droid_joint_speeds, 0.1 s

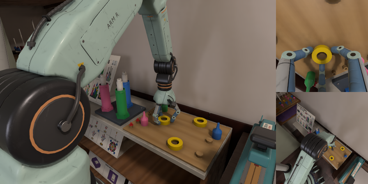R joints -24 41 102 -5 31 -100, 443 206 26, -1 0 -100, -61 79 1, 57, tips 0 -36 146, 32 18 146, -31 18 147. Torso joints 284. Base. Camera -22 -268 448, 52 75 -40, 81 -59 -5

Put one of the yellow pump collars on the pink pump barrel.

[0.00, 0.00, 0.00, 0.00, 0.00, 0.00, 0.65, 0.000, 0.000, 0.000, 0.000, 0.000, 0.000, 0.000, 0.000, 0.000, 0.000, 0.000, 0.000, 0.00]
